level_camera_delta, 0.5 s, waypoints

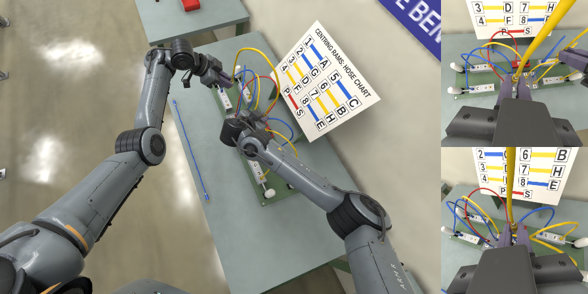R 158 636 365, 58 58 57, 71 -1 -71, 14. L 29 592 491, 70 71 10, 9 4 -99, 14. Base. Camera 970, 0 93 36, 100 0 0

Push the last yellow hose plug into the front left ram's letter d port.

R521500537500508500486 L520498502495490499486 B500500500
